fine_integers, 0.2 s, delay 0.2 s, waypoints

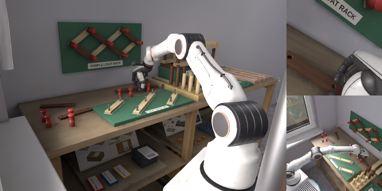R 796 -428 5, 1 -1 -100, 91 -41 2, 11, tips 25 42 154, 26 89 156, 9 62 96, -14 57 86, -30 57 77. Base. Camera -71 601 444, 59 -74 -34, -77 -63 3
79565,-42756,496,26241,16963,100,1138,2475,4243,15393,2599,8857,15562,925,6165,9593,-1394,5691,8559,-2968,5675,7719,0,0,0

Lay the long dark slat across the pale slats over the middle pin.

76494,-43473,7317,24141,17459,-116,0,2711,6248,14525,2843,7014,14633,926,6218,9050,-1388,5799,8154,-2975,5783,7411,33,-25,0
